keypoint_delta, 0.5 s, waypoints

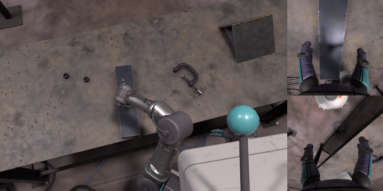R 287 884 165, 0 100 0, -86 0 51, 83, tips 0 -50 96, 8 49 97, -8 49 97. L -74 941 353, 0 95 30, 99 -3 11, 83, tips 0 50 96, 8 -50 97, -8 -49 97. Camera 1051, -1 93 36, 100 1 0

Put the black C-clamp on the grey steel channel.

R500500500 L544505522485500498517501501t500488500i500512500m500512500
